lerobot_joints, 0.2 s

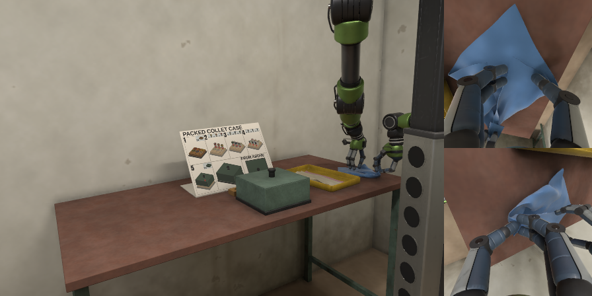R joints -18 -20 107 -1 -95 -5, 366 -125 46, 48 20 -85, 79 32 52, 0, tips 0 -6 142, 12 6 144, -12 6 144. L joints -34 26 49 25 -49 133, 534 -112 24, -4 10 -99, 37 -92 -10, 39, tips 0 31 146, 12 -25 147, -12 -25 147. Torso joints 804. Base. Camera -914 836 474, 96 -18 -20, -19 -98 -4
{"right_j1.pos": -17.6, "right_j2.pos": -20.3, "right_j3.pos": 107.1, "right_j4.pos": -0.5, "right_j5.pos": -95.4, "right_j6.pos": -4.7, "right_grip.pos": 0, "right_thumb_x.pos": 0.0, "right_thumb_y.pos": -6.3, "right_thumb_z.pos": 142.4, "right_index_x.pos": 11.5, "right_index_y.pos": 6.1, "right_index_z.pos": 144.4, "right_middle_x.pos": -11.5, "right_middle_y.pos": 6.1, "right_middle_z.pos": 143.9, "left_j1.pos": -33.6, "left_j2.pos": 26.3, "left_j3.pos": 49.0, "left_j4.pos": 24.9, "left_j5.pos": -49.0, "left_j6.pos": 133.3, "left_grip.pos": 31, "left_thumb_x.pos": 0.0, "left_thumb_y.pos": 31.1, "left_thumb_z.pos": 146.3, "left_index_x.pos": 11.5, "left_index_y.pos": -25.0, "left_index_z.pos": 146.7, "left_middle_x.pos": -11.5, "left_middle_y.pos": -25.2, "left_middle_z.pos": 146.6, "t1.pos": 803.9, "forward.pos": 0.0, "left.pos": 0.0, "turn_left.pos": 0.0}

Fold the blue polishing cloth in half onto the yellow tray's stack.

{"right_j1.pos": -17.7, "right_j2.pos": -20.4, "right_j3.pos": 107.2, "right_j4.pos": -0.5, "right_j5.pos": -95.4, "right_j6.pos": -4.6, "right_grip.pos": 0, "right_thumb_x.pos": 0.0, "right_thumb_y.pos": 5.6, "right_thumb_z.pos": 136.8, "right_index_x.pos": 11.5, "right_index_y.pos": -3.0, "right_index_z.pos": 140.0, "right_middle_x.pos": -11.5, "right_middle_y.pos": -2.9, "right_middle_z.pos": 140.2, "left_j1.pos": -33.1, "left_j2.pos": 22.7, "left_j3.pos": 58.3, "left_j4.pos": 23.2, "left_j5.pos": -54.4, "left_j6.pos": 135.8, "left_grip.pos": 34, "left_thumb_x.pos": 0.0, "left_thumb_y.pos": 33.8, "left_thumb_z.pos": 146.5, "left_index_x.pos": 11.5, "left_index_y.pos": -25.6, "left_index_z.pos": 146.8, "left_middle_x.pos": -11.5, "left_middle_y.pos": -25.8, "left_middle_z.pos": 146.7, "t1.pos": 804.0, "forward.pos": 0.0, "left.pos": 0.0, "turn_left.pos": 0.0}
